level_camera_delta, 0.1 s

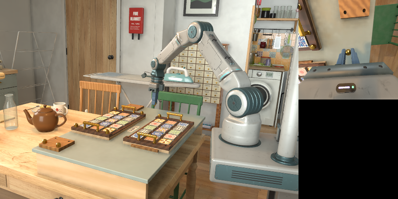R 45 378 1523, -6 100 3, 41 0 91, 16. Base. Camera 556, 1 23 97, 100 -4 0

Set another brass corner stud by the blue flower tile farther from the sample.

R534496457499500499491 B500500500
